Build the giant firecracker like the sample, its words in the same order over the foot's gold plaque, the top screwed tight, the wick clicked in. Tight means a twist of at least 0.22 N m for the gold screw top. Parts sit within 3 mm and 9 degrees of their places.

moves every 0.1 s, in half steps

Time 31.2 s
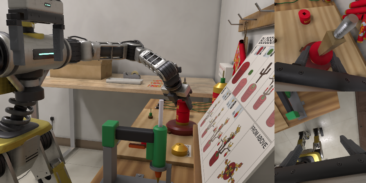C511 R449511381500600500467500406110e407485330 L554567504544575549575500434055e498509540

hold
L500500500500500500500
hold
hold
hold
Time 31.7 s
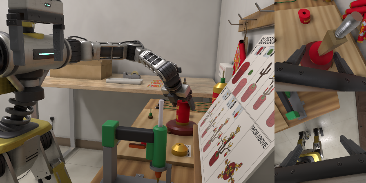C511 R449511381500600500467500406110e407485330 L554567504544576549575500434080e498510540

L489488489
L475474476
L458456466
L442442468
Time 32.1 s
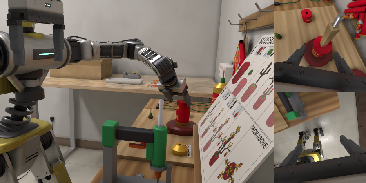C511 R449511381500600500467500406110e407485330 L547560498544576549575500434080e498508539

L428440489e491470513
L424446520500502500500e476460537
L437462551500502502500e460472561
L457482573498504504500e445496574
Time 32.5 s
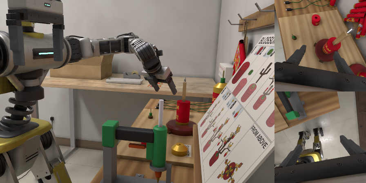C511 R449511381500600500467500406110e407485330 L532549505545576547573499432080e493501546

L499508583498510504500e438514577
L535528583498516502500e437518567
L551540579500522500500e438526559
L556538577500526500500
